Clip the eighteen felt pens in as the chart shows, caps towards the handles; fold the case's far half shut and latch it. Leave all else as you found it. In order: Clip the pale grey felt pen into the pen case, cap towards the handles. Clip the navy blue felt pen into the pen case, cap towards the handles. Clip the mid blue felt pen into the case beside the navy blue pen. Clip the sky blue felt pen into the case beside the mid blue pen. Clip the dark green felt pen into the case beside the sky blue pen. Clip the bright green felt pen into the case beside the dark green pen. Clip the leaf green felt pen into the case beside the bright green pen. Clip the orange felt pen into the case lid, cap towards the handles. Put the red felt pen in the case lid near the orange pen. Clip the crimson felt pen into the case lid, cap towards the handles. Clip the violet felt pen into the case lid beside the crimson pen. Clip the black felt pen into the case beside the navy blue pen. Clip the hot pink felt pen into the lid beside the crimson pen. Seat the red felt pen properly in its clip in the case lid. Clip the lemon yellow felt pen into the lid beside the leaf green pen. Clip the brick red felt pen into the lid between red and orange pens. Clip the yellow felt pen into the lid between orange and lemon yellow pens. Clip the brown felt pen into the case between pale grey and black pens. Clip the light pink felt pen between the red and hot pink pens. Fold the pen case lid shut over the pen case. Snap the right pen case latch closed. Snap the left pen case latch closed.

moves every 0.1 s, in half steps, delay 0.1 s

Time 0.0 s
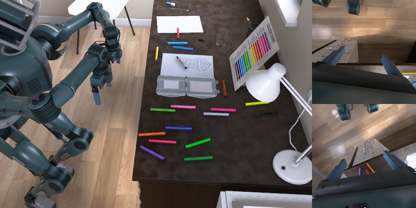C544 R445744520500600501527499596110e407702456 L448766591500600500527500596110e421723660

hold
R500494500 L500494500
R500482500e500482500 L500482500e500482500
R500466500e500464500 L500466500e500464500
R500452500e500454500 L500452500e500454500
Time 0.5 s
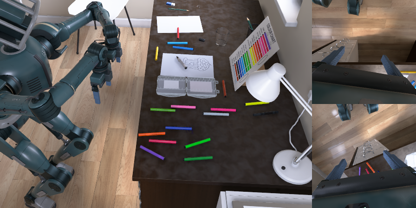C544 R445739520500600501527499596110e407698456 L448761591500600500527500596110e421719660

R500446500e499452502 L500446500e501454498
R500452500e499454502 L500452500e500456500
R500458500e500460500 L500458500e500460500
R500462500e500462500 L500462500e500462500
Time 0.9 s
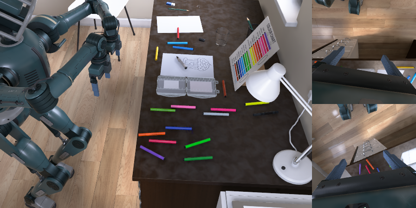C544 R445729520501600501527499596110e407688456 L448752591500600500527500596110e421710660

R500462500e500462500 L500462500e500462500
R500470500e501466498 L500470500e500464500
Re502478496 Le499474502
hold
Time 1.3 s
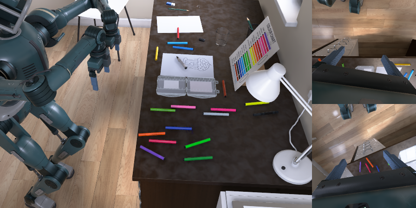C544 R445723520500600501527499596110e407681456 L448746591500600500527500596110e421703660

hold
hold
hold
R492496482
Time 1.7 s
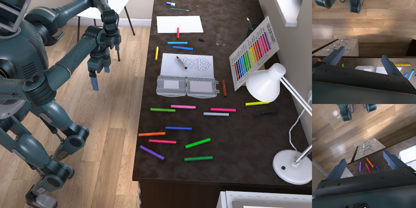C544 R445724520500600501527499596110e407681456 L448746591500600500527500596110e420703660

R485492462
R478484437
R473478422
R468478414
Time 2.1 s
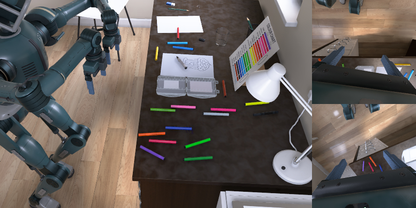C544 R441721508501600501527499596110e401682445 L448746591500600500527500596110e420703660

R468482414499500502500
R469488412e442500440
R469492412e432488444
R467498411e429494445
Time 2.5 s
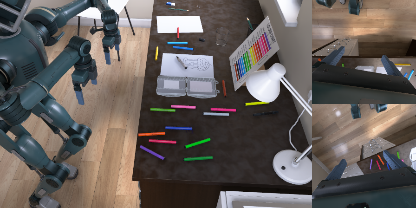C544 R434718489501600501527499596110e388681432 L448746591500600500527500596110e420703660

R468502415e436510450
R472506421e444518458
R476506432e451516467
R482504449
